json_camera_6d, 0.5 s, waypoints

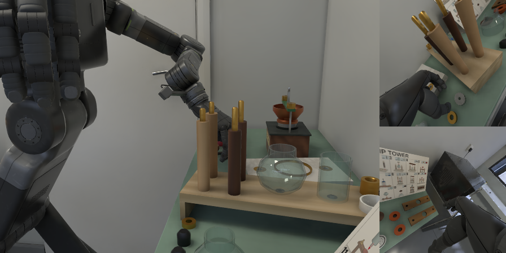R -110 -43 276, 2 96 27, 36 24 -90, 96, tips 15 -12 123, 21 106 124, 4 106 125, -13 107 122, -28 104 102. L 66 72 838, 4 96 26, -84 -12 53, 34, tips 15 -22 124, 24 -71 125, 6 -72 125, -10 -40 66, -21 -39 59. Base. Camera 377, -3 -96 -26
{"right": {"position": [-0.110, -0.043, 0.276], "rotation": [0.931, -0.119, 0.345, 0.364, 0.240, -0.900], "gripper": 0.096, "thumb": [0.015, -0.012, 0.123], "index": [0.021, 0.106, 0.124], "middle": [0.004, 0.106, 0.125], "ring": [-0.013, 0.107, 0.122], "little": [-0.028, 0.104, 0.102]}, "left": {"position": [0.066, 0.072, 0.838], "rotation": [-0.541, 0.241, -0.805, -0.840, -0.115, 0.530], "gripper": 0.034, "thumb": [0.015, -0.022, 0.124], "index": [0.024, -0.071, 0.125], "middle": [0.006, -0.072, 0.125], "ring": [-0.010, -0.040, 0.066], "little": [-0.021, -0.039, 0.059]}, "base": [0.000, 0.000, 0.000]}

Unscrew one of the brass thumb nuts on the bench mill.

{"right": {"position": [-0.110, -0.043, 0.277], "rotation": [0.931, -0.118, 0.345, 0.364, 0.240, -0.900], "gripper": 0.096, "thumb": [0.015, -0.012, 0.123], "index": [0.021, 0.106, 0.124], "middle": [0.004, 0.106, 0.125], "ring": [-0.013, 0.107, 0.122], "little": [-0.028, 0.104, 0.102]}, "left": {"position": [0.187, -0.062, 0.941], "rotation": [-0.838, 0.182, -0.514, -0.543, -0.187, 0.819], "gripper": 0.034, "thumb": [0.015, -0.022, 0.125], "index": [0.024, -0.072, 0.125], "middle": [0.006, -0.071, 0.125], "ring": [-0.009, -0.040, 0.066], "little": [-0.021, -0.038, 0.059]}, "base": [0.000, 0.000, 0.000]}
